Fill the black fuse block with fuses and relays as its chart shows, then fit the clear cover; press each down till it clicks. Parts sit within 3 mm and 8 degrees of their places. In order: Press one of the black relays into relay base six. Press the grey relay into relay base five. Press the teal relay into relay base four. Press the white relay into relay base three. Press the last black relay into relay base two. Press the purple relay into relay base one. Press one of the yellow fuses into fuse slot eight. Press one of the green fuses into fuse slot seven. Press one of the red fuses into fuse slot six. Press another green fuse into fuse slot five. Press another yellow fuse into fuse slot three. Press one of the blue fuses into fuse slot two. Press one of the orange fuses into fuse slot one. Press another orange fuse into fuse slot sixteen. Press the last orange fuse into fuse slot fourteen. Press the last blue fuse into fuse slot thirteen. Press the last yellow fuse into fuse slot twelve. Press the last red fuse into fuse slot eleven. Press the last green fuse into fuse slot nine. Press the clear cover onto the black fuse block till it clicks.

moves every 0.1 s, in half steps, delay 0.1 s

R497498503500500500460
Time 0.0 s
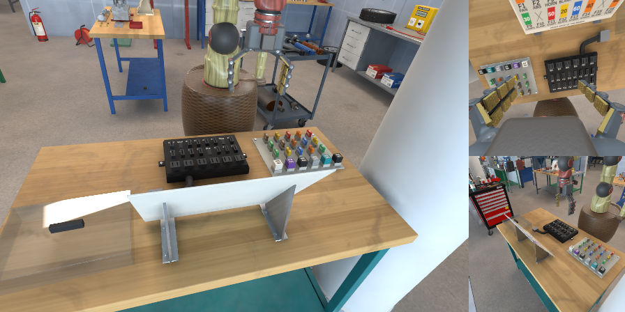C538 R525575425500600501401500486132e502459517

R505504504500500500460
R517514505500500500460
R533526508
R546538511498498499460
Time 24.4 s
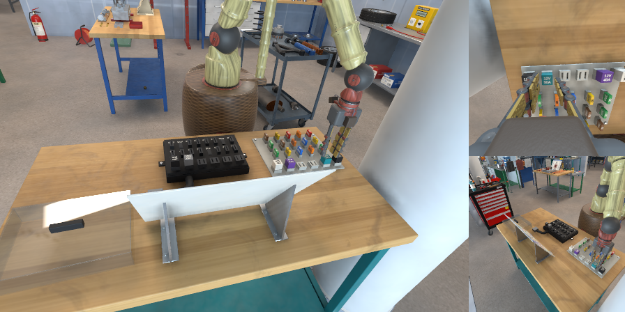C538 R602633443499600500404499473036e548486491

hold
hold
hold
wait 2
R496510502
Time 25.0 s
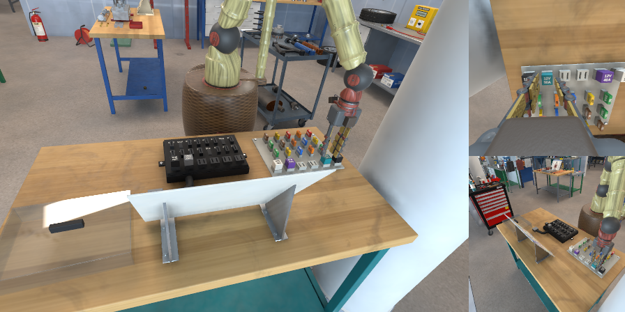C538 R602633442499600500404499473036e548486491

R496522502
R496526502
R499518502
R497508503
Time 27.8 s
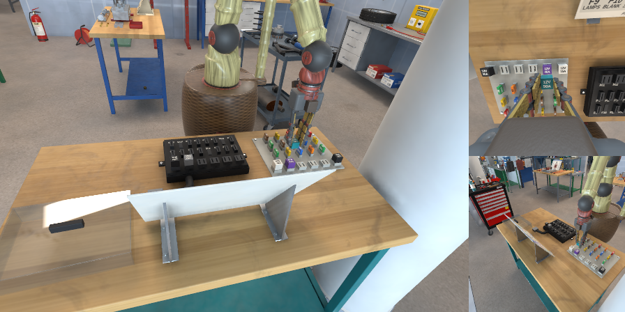C538 R559619434501600500404501473027e521472496

R384498478
R382498479
R384500481
R385498479
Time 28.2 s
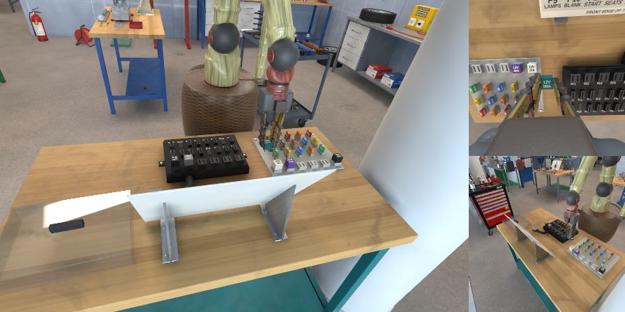C538 R535619429502600500404502473027e511470495

R385498479
R384498478499500504500
R384498478
R385498479
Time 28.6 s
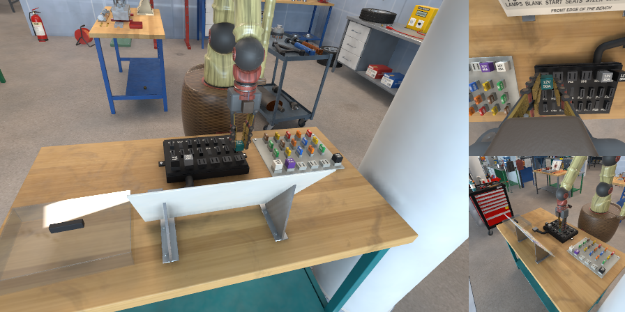C538 R511619424501600500404501473027e502470494

R388500479
R400508481
R415518484
R447526491
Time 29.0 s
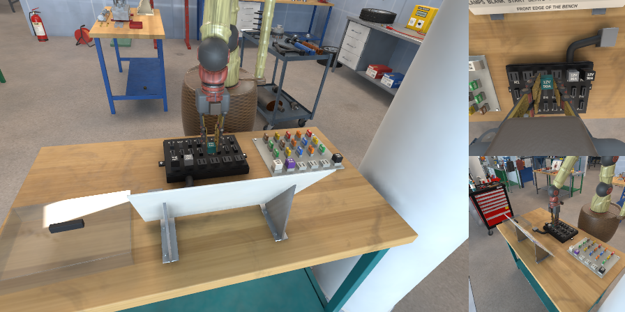C538 R490621420501600500404501473027e493472490

R476528494
R493518499
hold
hold
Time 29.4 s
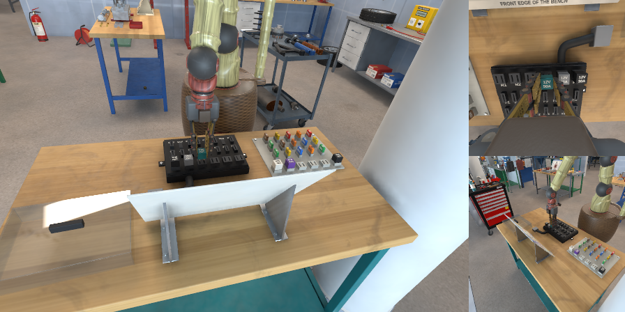C538 R487625419500600500404500473027e492474487

hold
hold
hold
R499504502
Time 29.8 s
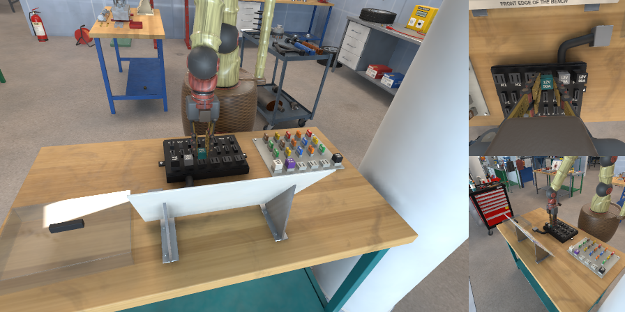C538 R487625419500600500404500473027e492474487

R500508503
R500512503
R502512501
R499516502
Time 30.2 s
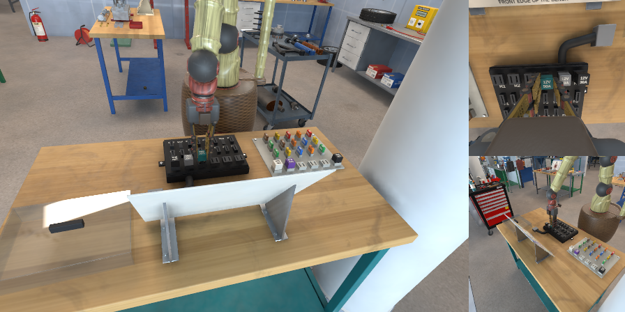C538 R488628419500600500404500473027e492476485

R499520502
R497526503
R499532504
R499530504
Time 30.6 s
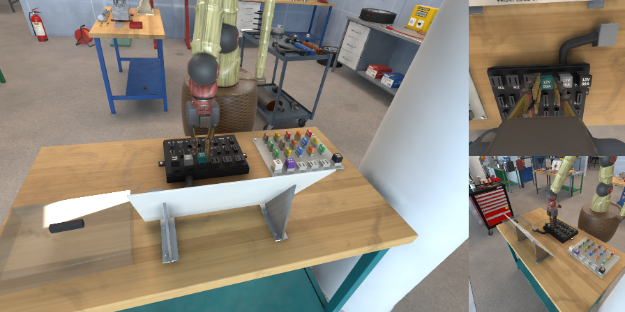C538 R488631419500600499404500473027e492477483

hold
Re500508473
hold
hold
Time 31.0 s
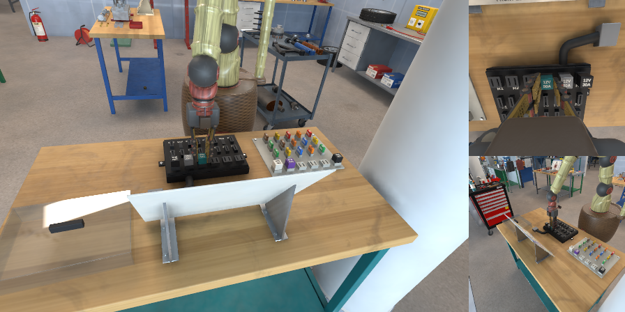C538 R488631419500600499404500473027e492477482

R497508503
R497498503500500500510
R497496503500500500505
hold
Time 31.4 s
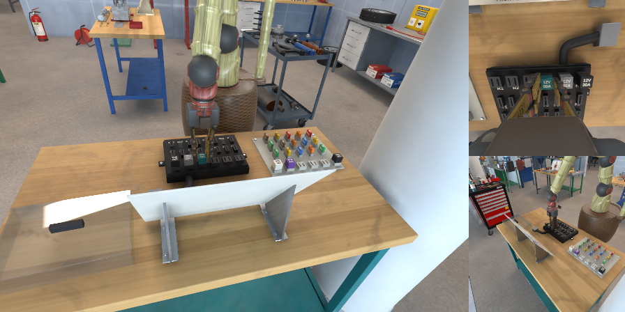C538 R488631419500600500404500473027e492476482

hold
hold
hold
R499494502
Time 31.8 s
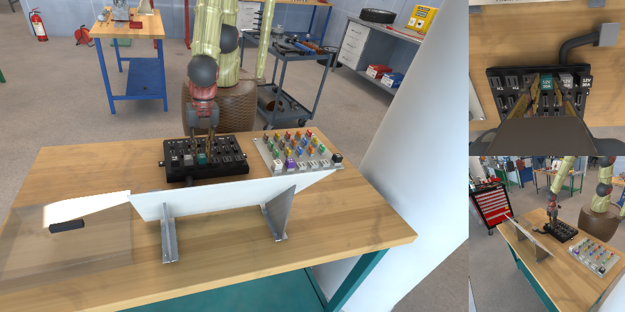C538 R487631419500600500404500473031e492476483

R500480503
R503466503
R522460506
R546466508500500500504
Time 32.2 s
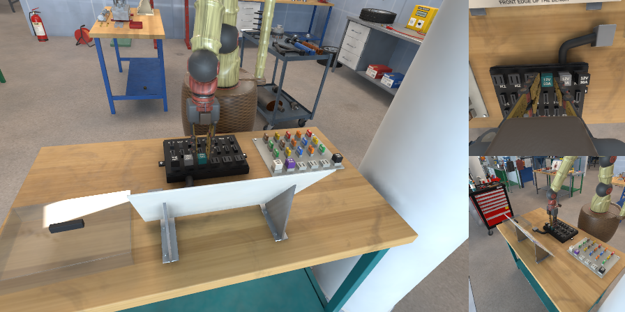C538 R489625419500600499404500473032e493473487

R574478512
R593492515
R600500516
R602502518
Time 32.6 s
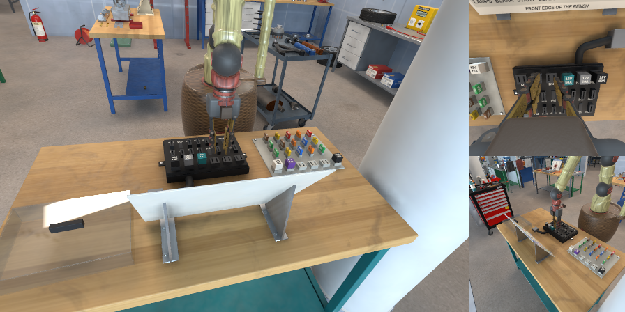C538 R507623422499600500404499473034e501472490

R602502518
R600502516
R602502515
R602502515
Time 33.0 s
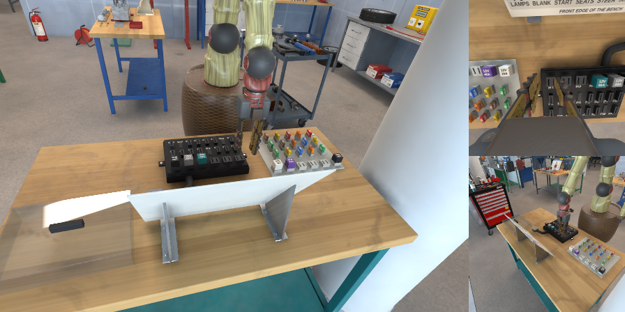C538 R529624425498600499404498473036e510473490

R600506516
R595512517501500496500
R577524512
R557532510
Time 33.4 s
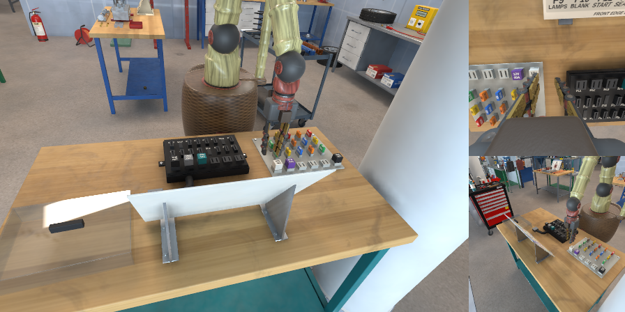C538 R549627429499600500404499473036e520476489

R533532505
R513526503
R500514503
hold
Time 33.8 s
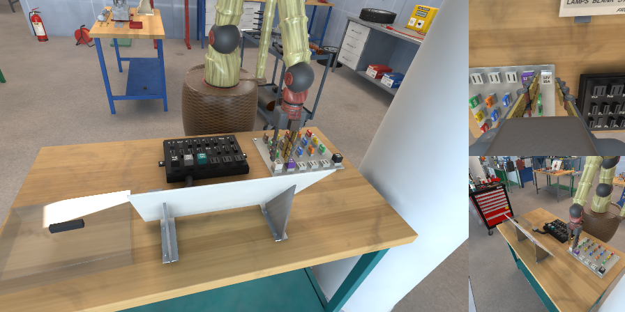C538 R554633429500600500404500473036e524479486

hold
hold
R500512500
R500524500
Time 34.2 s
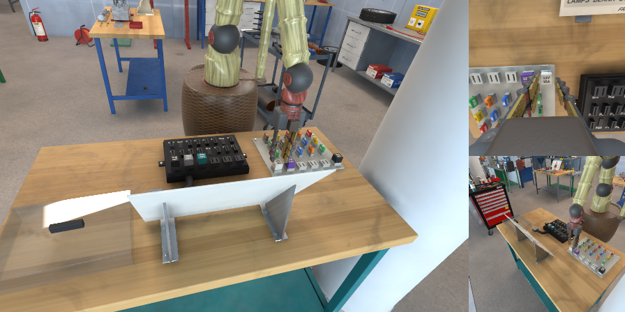C538 R554634429500600500404500473036e524479485

R499526502
R500518500
hold
R497500503
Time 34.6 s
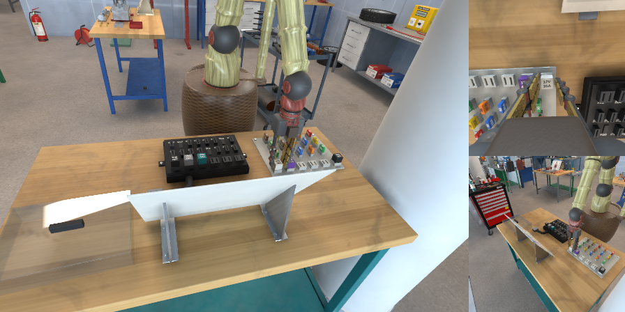C538 R554639429500600500404500473036e526482482

hold
R499496502500500500464
R499496502
hold
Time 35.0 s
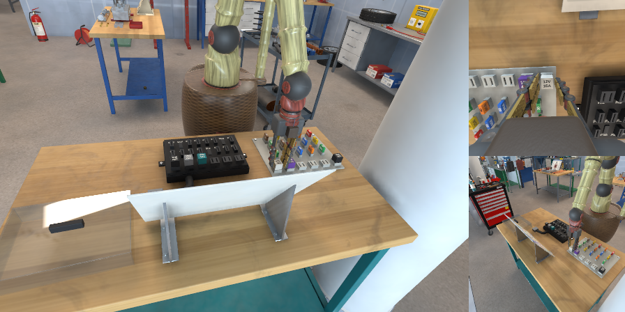C538 R554639429500600500404500473036e526482482

hold
hold
hold
hold
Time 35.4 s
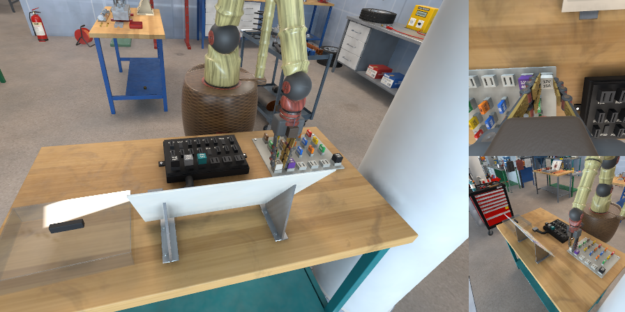C538 R554639429500600500404500473027e526482482

hold
hold
hold
R499494502
